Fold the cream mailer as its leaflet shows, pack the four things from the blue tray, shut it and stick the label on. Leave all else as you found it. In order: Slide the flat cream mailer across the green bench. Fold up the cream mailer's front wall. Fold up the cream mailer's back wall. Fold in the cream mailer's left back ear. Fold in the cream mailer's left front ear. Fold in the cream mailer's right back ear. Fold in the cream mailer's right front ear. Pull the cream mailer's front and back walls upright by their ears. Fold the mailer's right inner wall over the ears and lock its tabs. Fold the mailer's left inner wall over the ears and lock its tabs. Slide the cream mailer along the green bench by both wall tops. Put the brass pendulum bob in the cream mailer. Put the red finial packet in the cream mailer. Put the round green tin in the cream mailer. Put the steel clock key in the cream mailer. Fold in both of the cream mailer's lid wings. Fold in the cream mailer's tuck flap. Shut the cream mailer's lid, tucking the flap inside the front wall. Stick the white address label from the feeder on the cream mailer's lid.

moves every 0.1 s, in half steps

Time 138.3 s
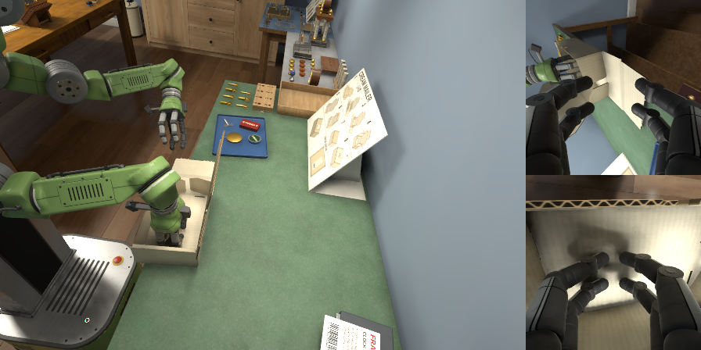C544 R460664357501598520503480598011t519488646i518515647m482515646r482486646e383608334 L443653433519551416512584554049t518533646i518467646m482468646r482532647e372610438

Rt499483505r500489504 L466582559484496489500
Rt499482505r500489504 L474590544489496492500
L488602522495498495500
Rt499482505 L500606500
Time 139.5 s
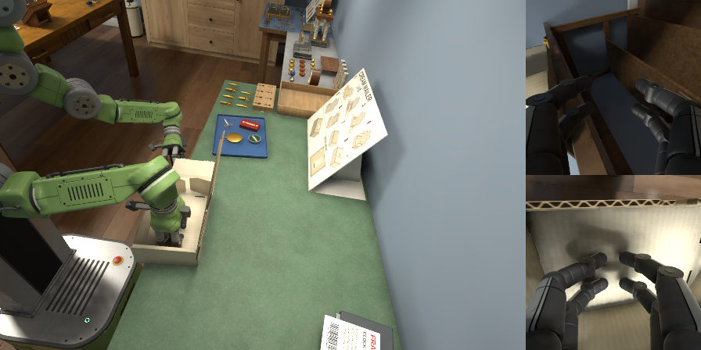C544 R460664357501598520503480598013t518486646i518515647m482515646r482485646e383608334 L443687430523543413517587547049t518533646i518467646m482467646r482533647e375625441

L503496496
R497520491502498502500t500484505 L505486497500502500500
L504460501
Rr500489504 L503430505t500499500i500501500r500499500
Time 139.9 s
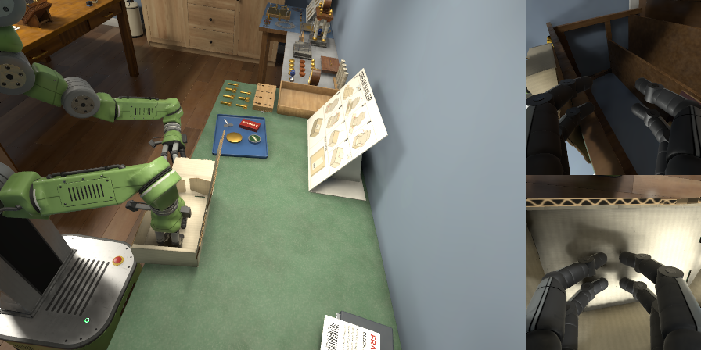C544 R460664357501598521503479598013t518486646i518515647m482515646r482485647e384608334 L443681431522543413517587547049t518533646i518467646m482468646r482533647e375624441

R495522493 L502412498t500497500i500505499m500505499r500494499
Rt500485504 L503406484t500492499i500513498m500513498r500487498
R495522493 L505408468503502505500t500483496i500524493m500524493r500476493
L512416455507504509500t500482495i500525492m500524492r500475492
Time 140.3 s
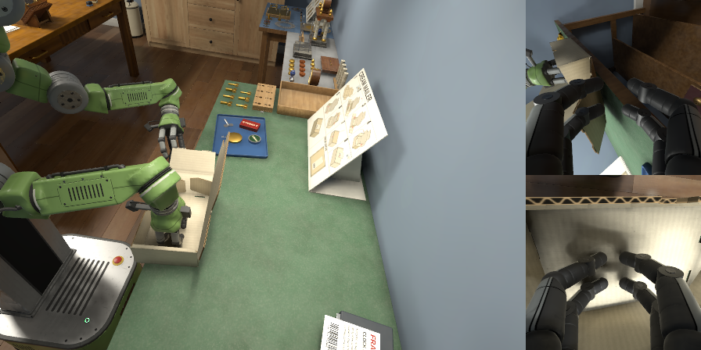C544 R460664357501598521503479598014t519485646i518515647m482515646r482485647e384608334 L444661427521546414515585550018t518520644i518485642m482487642r482514642e370618437

L524426441508508513500t500503502i500493503m500491504r500508503
L536434429507512519500t500508504i500486506m500481508r500514506
Rt499486504 L544448420506514523500m500478507
R495522493500500502500r500489503 L547464417504512523500t500500501i500497501m500487503r500503501
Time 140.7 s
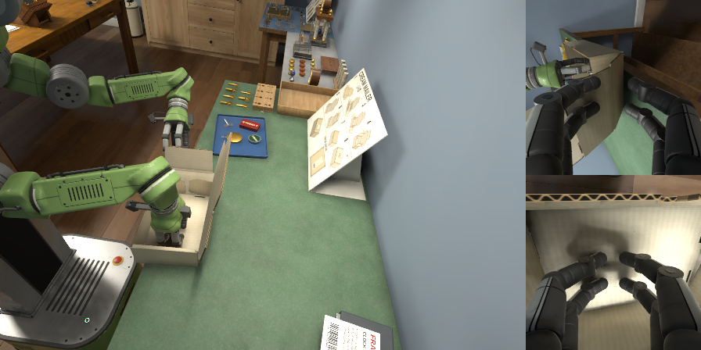C544 R460664357501598521503479598014t518485646i518515647m482515646r482485647e383608334 L451649412507553416507584554031t518524647i518477646m482473647r482523647e375612435

L540480418503510519500
L529492422501508516500m500497501
Rt499487504 L517498438m500499500
L505502456502502502500t500499500i500501500m500504499r500499500
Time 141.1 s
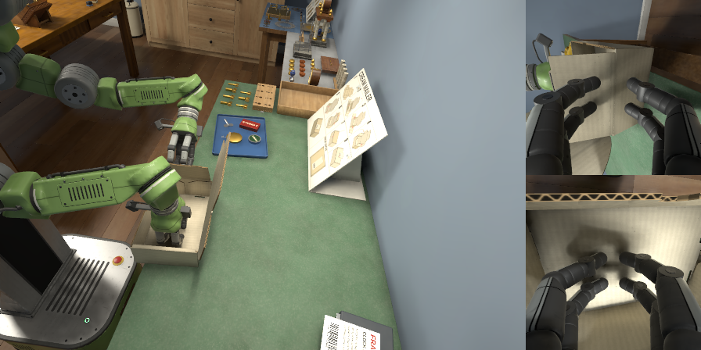C544 R460664357501598520503480598013t518486646i518515647m482515646r482485647e383608334 L456647398497554416501584554030t518523647i518477646m482470648r482523647e383610433

L499508471t500497499i500503499m500507498r500496499
L500512478504500499500t500493498i500510497m500513496r500490497
L498516486508500499500t500486495i500519493m500522493r500481493
L499518494512500500500t500487495i500518493m500522492r500482493
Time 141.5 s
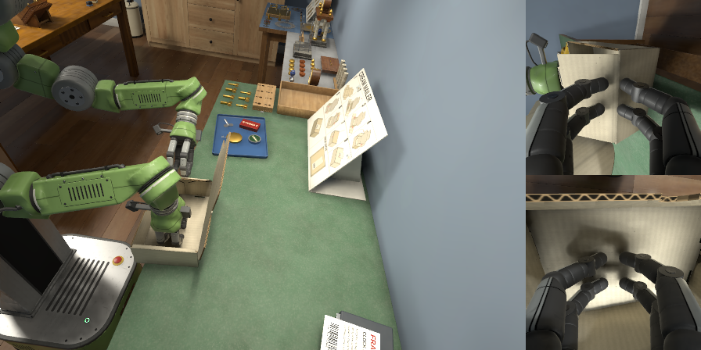C544 R460664357501598520503480598013t518486646i518515647m482515646r482485647e383608334 L456648394498557418502582557005t518512643i518490642m482485643r482510642e382611432

Rt500488504 L499518496512500500500t500489496i500516494m500519493r500484494
L499518494510500502500t500510504i500487506m500492506r500513506
L499518494508500501500m500484509
L499522492508500501500t500508503i500483507m500482509r500512504
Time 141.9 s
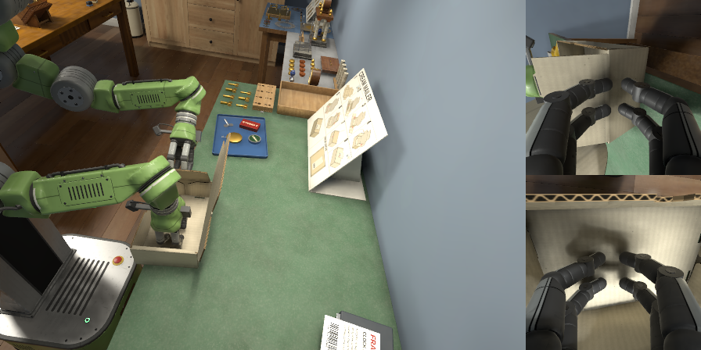C544 R460664357501598520502480598016t518483647i518515647m482515646r482482647e384608334 L456651395498562422502578562012t518518646i518489643m482489643r482517646e382611431

L498522488508502501500t500502501i500485506m500483508
Rt499493503r500493502 L499522484514502502500t500501501i500487505m500484507
Rt500498501i500498500m500499500r500499501 L498516477540502501500i500488505m500484506
Rt500507498i500493497m500493498r500511497 L497512469567500501500t500501500i500488503m500485504r500501500
